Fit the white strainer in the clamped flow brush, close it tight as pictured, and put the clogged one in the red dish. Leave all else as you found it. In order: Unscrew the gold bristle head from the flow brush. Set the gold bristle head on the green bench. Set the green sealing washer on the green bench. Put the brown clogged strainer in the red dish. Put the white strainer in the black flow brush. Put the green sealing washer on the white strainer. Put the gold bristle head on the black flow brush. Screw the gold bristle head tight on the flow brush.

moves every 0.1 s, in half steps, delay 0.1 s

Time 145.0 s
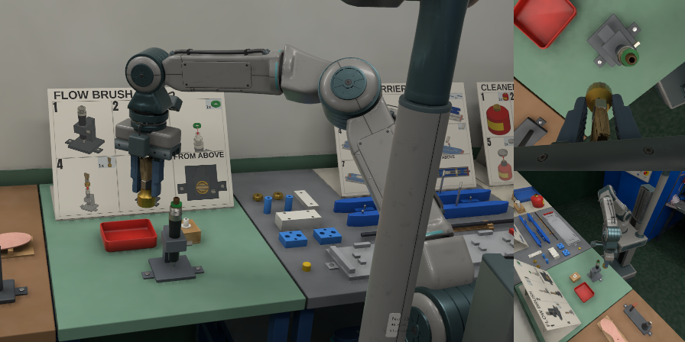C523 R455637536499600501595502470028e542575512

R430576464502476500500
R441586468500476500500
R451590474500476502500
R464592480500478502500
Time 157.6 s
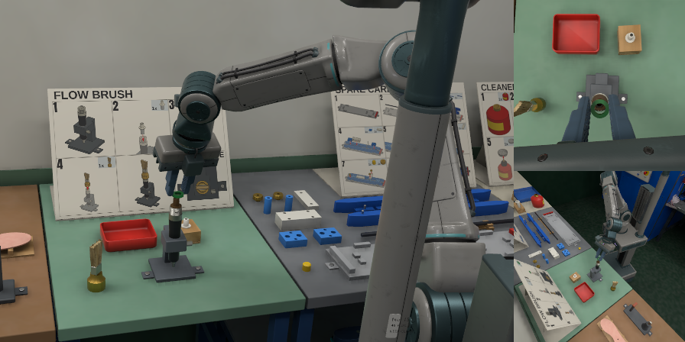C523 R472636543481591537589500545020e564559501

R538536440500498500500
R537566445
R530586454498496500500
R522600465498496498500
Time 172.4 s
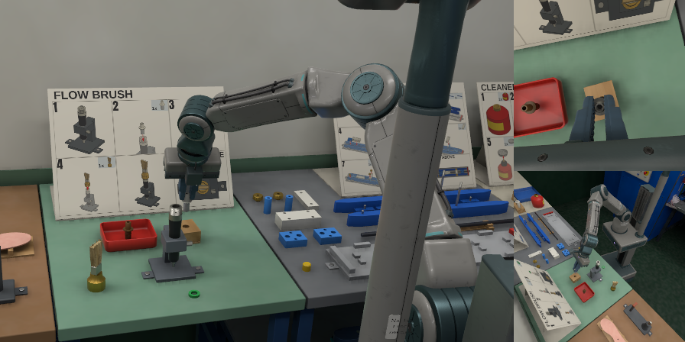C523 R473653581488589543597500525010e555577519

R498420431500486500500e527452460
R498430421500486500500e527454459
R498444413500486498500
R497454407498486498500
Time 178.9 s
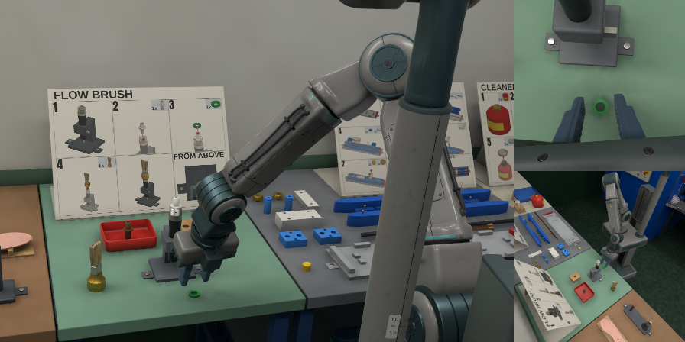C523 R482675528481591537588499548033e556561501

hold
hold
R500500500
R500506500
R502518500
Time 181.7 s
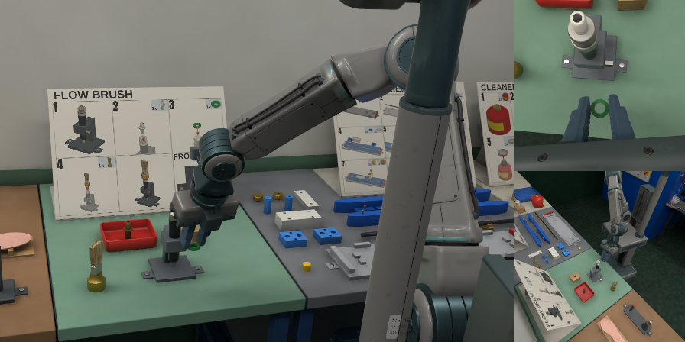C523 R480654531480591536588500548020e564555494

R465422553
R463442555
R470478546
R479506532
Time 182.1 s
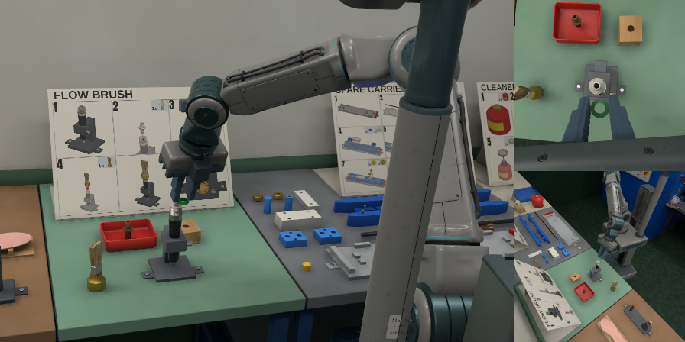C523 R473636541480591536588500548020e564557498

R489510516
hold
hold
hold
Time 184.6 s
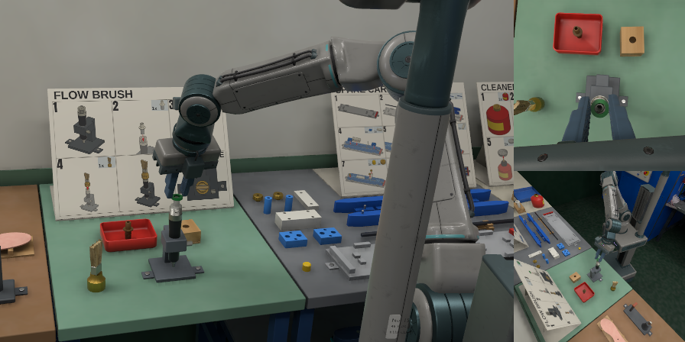C523 R470639545480591537588500548020e563560502

R498500502
hold
R498500498
hold
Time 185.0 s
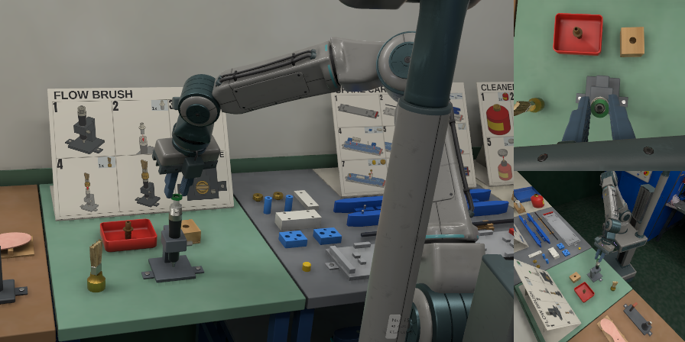C523 R470639546480591537588500548020e562560503

R499500496
R502500498
R504500499
R502502502
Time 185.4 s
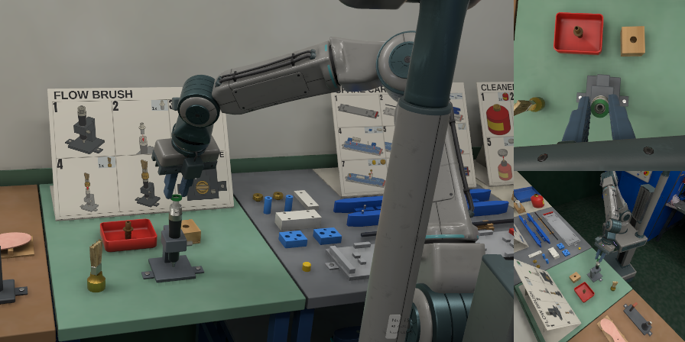C523 R470639545480591537588499548020e562560502

R500504502
R500506500
R500506500
R500506500
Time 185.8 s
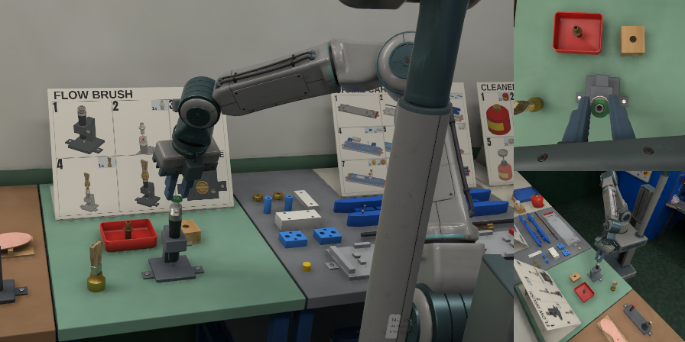C523 R470640545480591537588500548020e562560503

R500506500
R500506500
R500506500
R500508500
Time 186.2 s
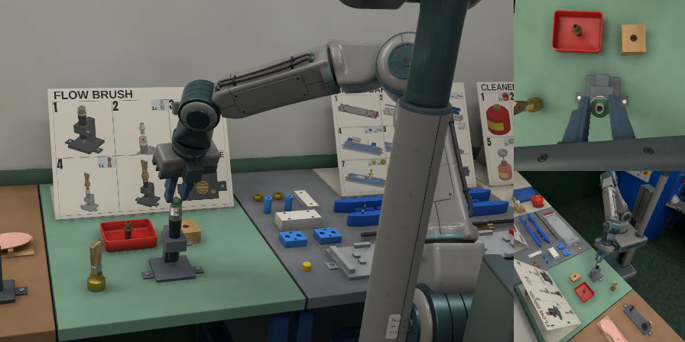C523 R470641545480591537588500548020e562561503

R500506500
R500506500
R502506500
R502508500
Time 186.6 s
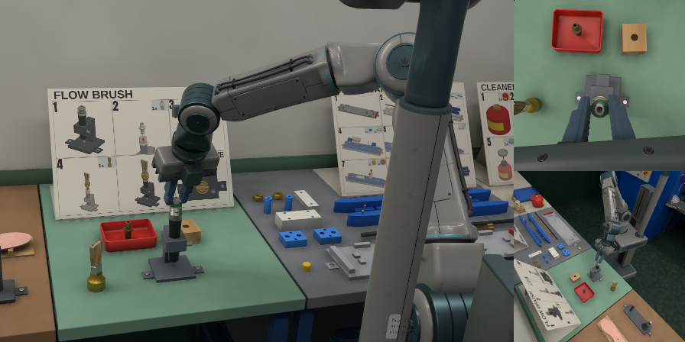C523 R470642545480591537587500548020e562561503

R502510500
R500500500
hold
hold
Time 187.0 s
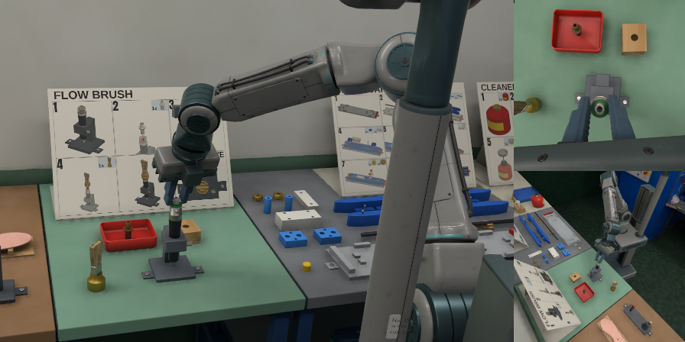C523 R470642545480591537588500548020e562561503

hold
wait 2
R502500500500500500514
hold
hold
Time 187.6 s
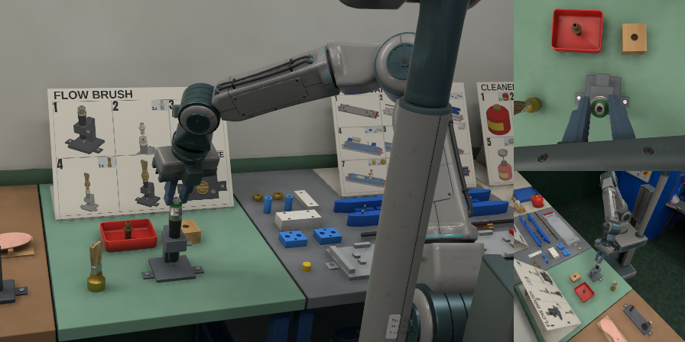C523 R470642545480591537588500548033e562561503

hold
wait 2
R498480500498502498500
R493460497495506497500
R473456485493512495500
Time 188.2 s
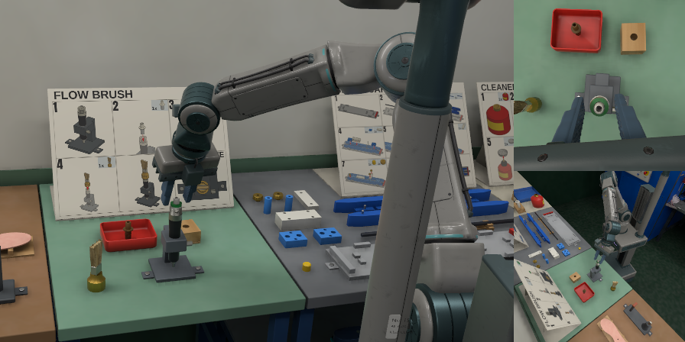C523 R470641545481591536588499548034e562561503

R453466474489518494525
R435486467482524493500
R430504464480528491500
R432518462478528492500
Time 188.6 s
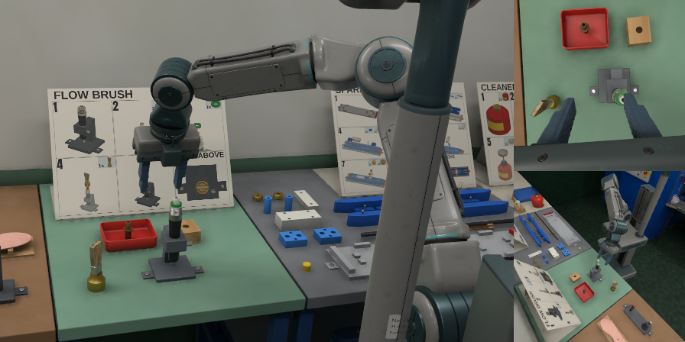C523 R461634541489595530593500536059e552564504

R434526461479528494500
R437534465479528496500
R439544464479528498500
R445556467481526497500
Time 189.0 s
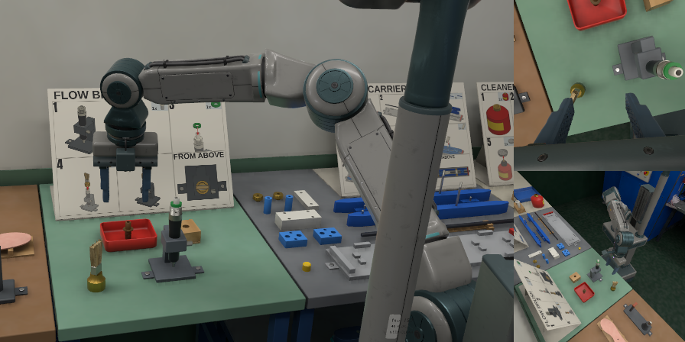C523 R447638533498599515599500516059e533576507

R455564474484524499500
R470560483488516500500
R486548492
R495526497498502502500
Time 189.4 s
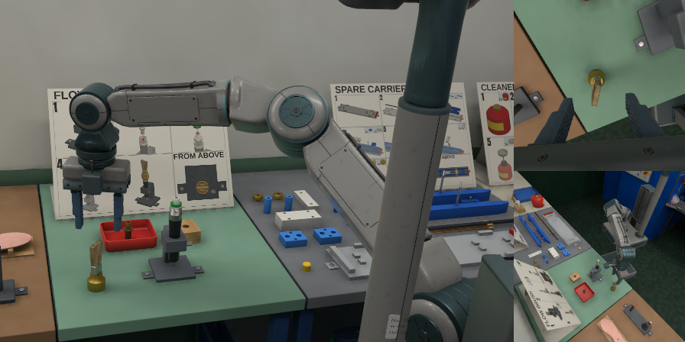C523 R437651527501600502600500499059e522588508

hold
hold
hold
R500516498
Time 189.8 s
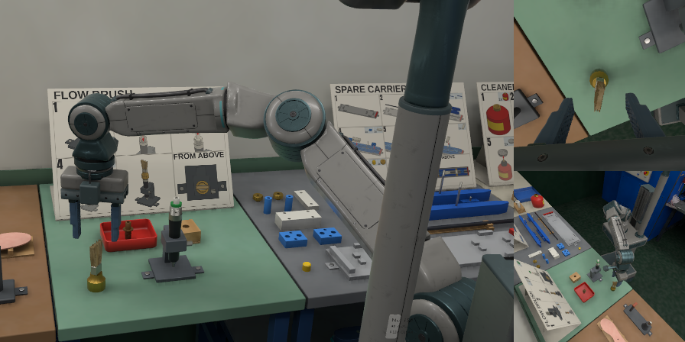C523 R436655527500600502600500498059e521589509

R501534496
R501554496e499520514
R502564498
R502568498
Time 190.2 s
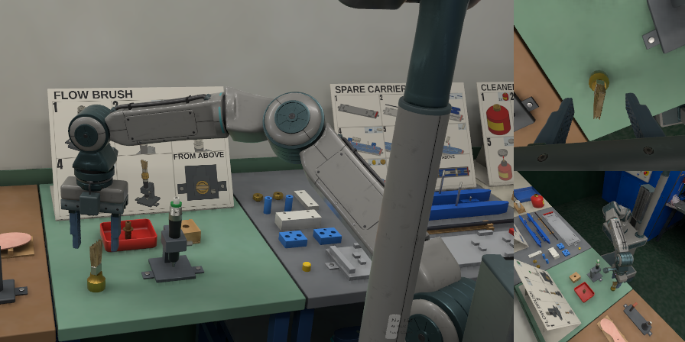C523 R436661526500600502600500498059e521591510

R502562498
R500548498
R500532498
R500514500
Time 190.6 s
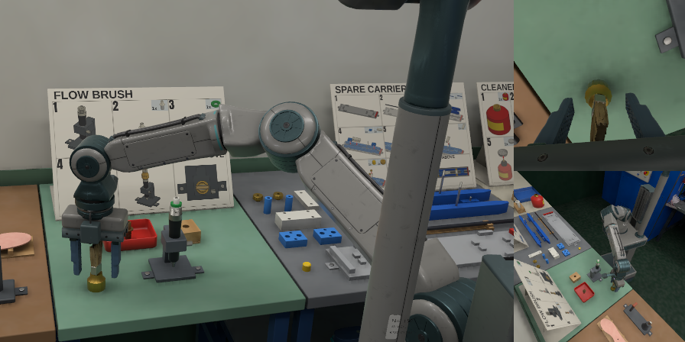C523 R436675526500600502600500498059e520596512

hold
hold
R500500500500500500460
R500500500500500500460
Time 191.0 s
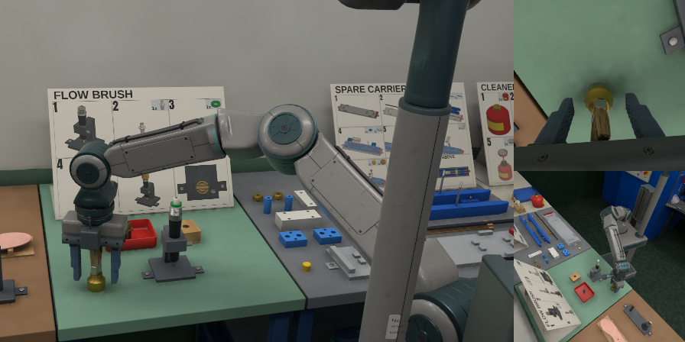C523 R436676526500600502600500498059e520596513

R500500500500500500460
R502500500500500500472
hold
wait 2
R500478500500504500500
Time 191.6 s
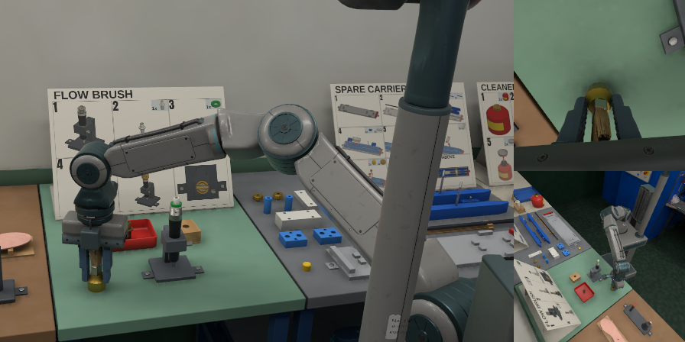C523 R436676526500600502600501498028e520596513

R502454502500508500500
R507426503500516500500
R514412508500526500500
R521406513500532500500
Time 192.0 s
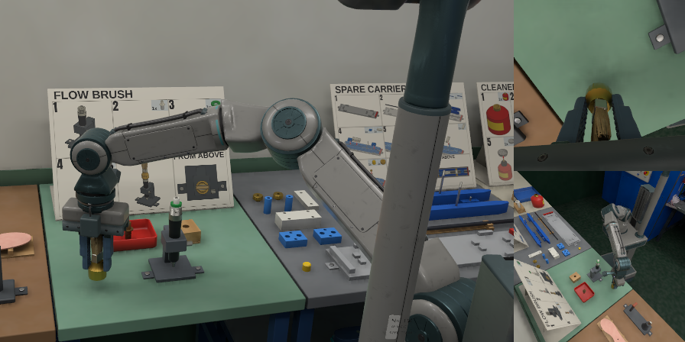C523 R437668526500600502600501491028e521592511

R527408515500534500500
R534412520500536500500
R540420521500536500500
R549426526500536498500e540462497
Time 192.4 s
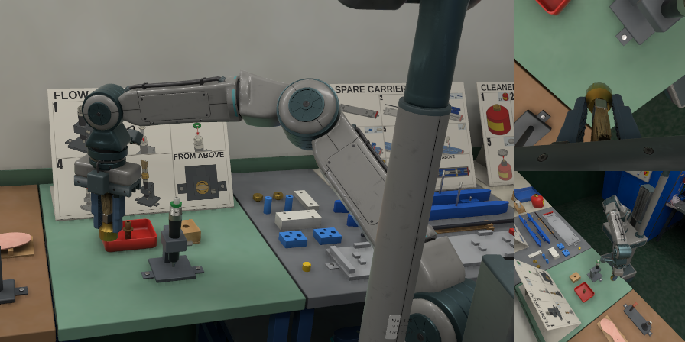C523 R442648529499600502594501467028e527582508

R556430528500536498500
R563434533500536500500
R572440538500536500500
R576456539500532500500
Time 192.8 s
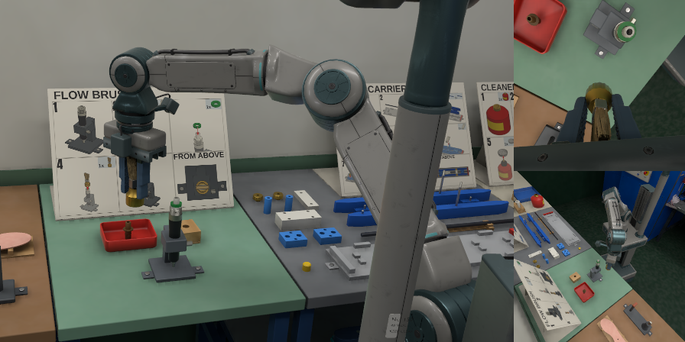C523 R454633535500600502582501442028e537573507

R572476538500524500500
R554500529500514500500
R534518518
R516518507
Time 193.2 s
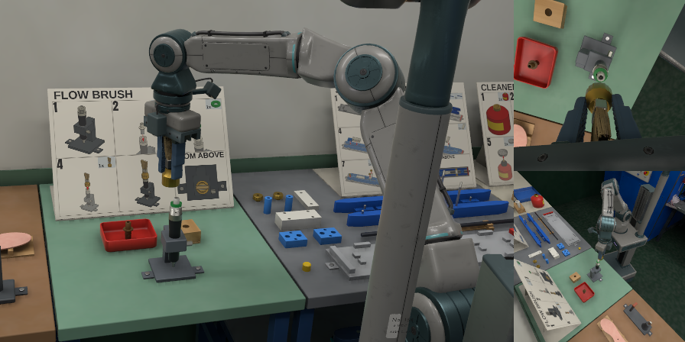C523 R469628543499600502570502428028e548567506

hold
hold
hold
hold
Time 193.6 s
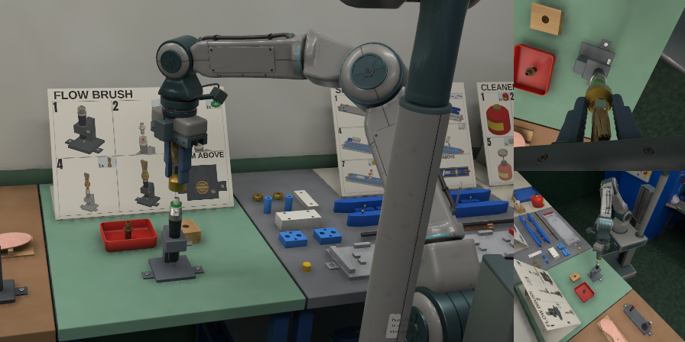C523 R471630544500600502570502428028e550566506

R500504500
R498508500
R498510500
R500510500
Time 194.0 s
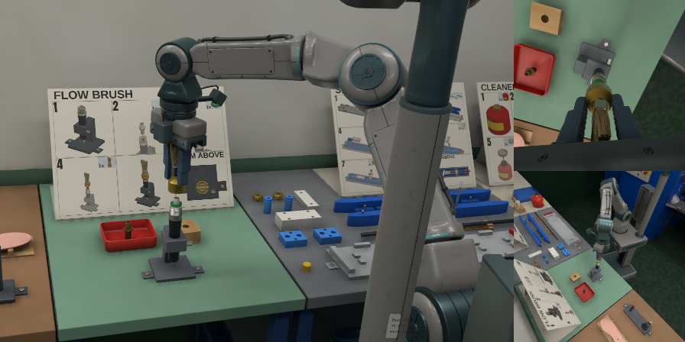C523 R470632544500600502570501428028e549567506

R500508500
R500508502
R500510500
R502510500
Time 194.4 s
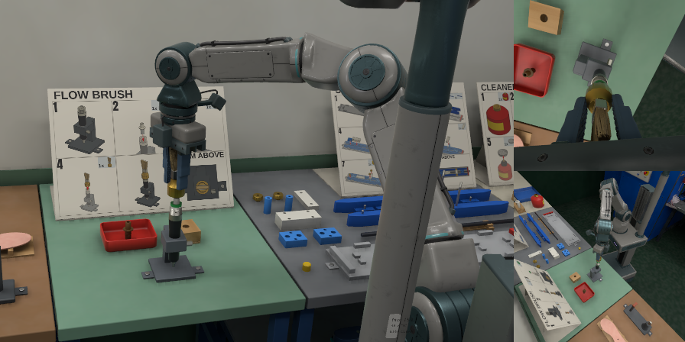C523 R470633544500600502570502428028e549567507

R502510500
R500510500
R500512500
R500510500
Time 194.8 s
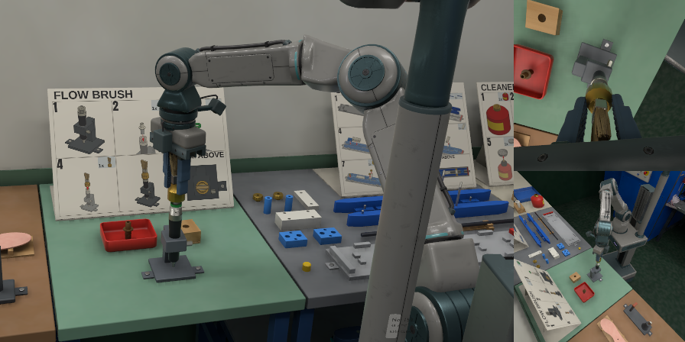C523 R470636544500600502570502428028e549567507

R500510500
R500510498
R500512498
R500510500
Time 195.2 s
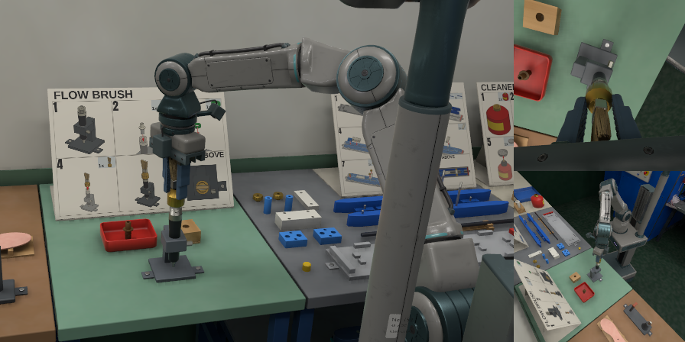C523 R470638544500600502570502428028e549568507

R500508500
R500506500
R502506500
R502506500
